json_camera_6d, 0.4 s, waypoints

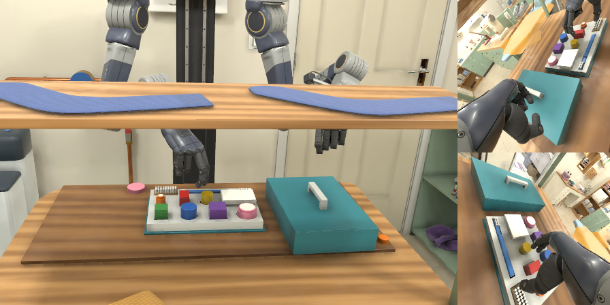R -98 60 1093, -4 94 35, 73 27 -63, 69, tips 15 5 125, 24 89 126, 6 89 126, -10 41 61, -21 40 57. L 244 1 1123, -4 93 36, 48 -30 83, 11, tips 18 -28 107, 17 -66 108, 6 -44 74, -10 -40 66, -21 -39 60. Base. Camera 541, 4 -93 -35
{"right": {"position": [-0.098, 0.060, 1.093], "rotation": [0.686, -0.232, 0.689, 0.726, 0.267, -0.633], "gripper": 0.069, "thumb": [0.015, 0.005, 0.125], "index": [0.024, 0.089, 0.126], "middle": [0.006, 0.089, 0.126], "ring": [-0.010, 0.041, 0.061], "little": [-0.021, 0.040, 0.057]}, "left": {"position": [0.244, 0.001, 1.123], "rotation": [-0.877, -0.201, 0.436, 0.478, -0.295, 0.827], "gripper": 0.011, "thumb": [0.018, -0.028, 0.107], "index": [0.017, -0.066, 0.108], "middle": [0.006, -0.044, 0.074], "ring": [-0.010, -0.040, 0.066], "little": [-0.021, -0.039, 0.060]}, "base": [0.000, 0.000, 0.000]}

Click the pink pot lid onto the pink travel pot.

{"right": {"position": [-0.177, 0.040, 1.131], "rotation": [0.687, -0.237, 0.687, 0.726, 0.273, -0.631], "gripper": 0.070, "thumb": [0.015, 0.004, 0.125], "index": [0.024, 0.089, 0.126], "middle": [0.007, 0.090, 0.126], "ring": [-0.010, 0.041, 0.065], "little": [-0.021, 0.039, 0.059]}, "left": {"position": [0.244, 0.000, 1.123], "rotation": [-0.877, -0.200, 0.436, 0.478, -0.296, 0.827], "gripper": 0.012, "thumb": [0.018, -0.028, 0.107], "index": [0.017, -0.065, 0.108], "middle": [0.006, -0.044, 0.074], "ring": [-0.010, -0.040, 0.065], "little": [-0.021, -0.039, 0.060]}, "base": [0.000, 0.000, 0.000]}
